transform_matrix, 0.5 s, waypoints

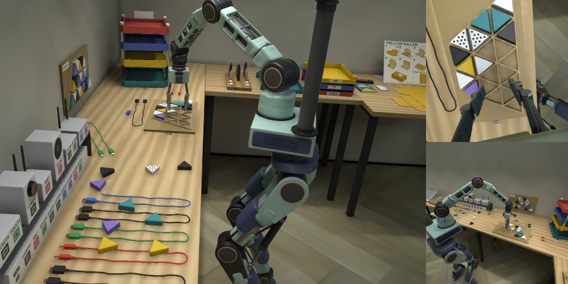R 510 -344 79, 0 0 -100, -94 -35 0, 64. Base. Camera -25 1461 788, 17 -89 -43, -97 -22 7
matrix: 0.345 -0.939 0.005 0.510 -0.939 -0.345 -0.003 -0.344 0.005 -0.004 -1.000 0.079; gripper: 0.064
base: 0.000 0.000 0.000

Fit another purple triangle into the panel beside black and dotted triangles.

matrix: 0.532 -0.847 -0.003 0.529 -0.847 -0.532 -0.005 -0.147 0.002 0.005 -1.000 0.080
